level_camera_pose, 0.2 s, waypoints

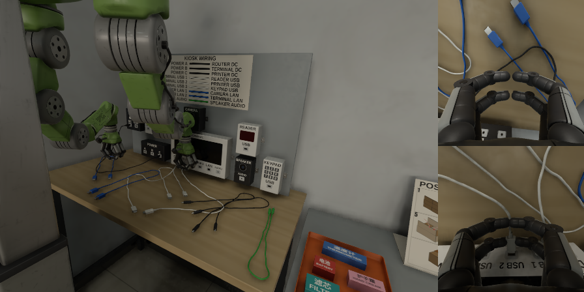R -149 440 1044, 2 100 4, -87 0 49, 0, tips 19 -8 130, 18 4 129, -18 14 130, -18 -14 130. L -524 413 1064, 2 100 4, -94 0 33, 3, tips 19 9 130, 18 -9 131, -18 -9 131, -18 9 131. Base. Camera 1336, 2 28 96, 100 -6 0
R463610511502600504413500549000t500500500i500500500m500500500r500500500 L369603516502600504406500533003t500500500i500500500m500500500r500500500 B500500500

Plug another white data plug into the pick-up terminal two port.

R463610512502600504413500549000t500519484i500471475m500470477r500530477 L369603516502600504406500533002i500499500m500500501
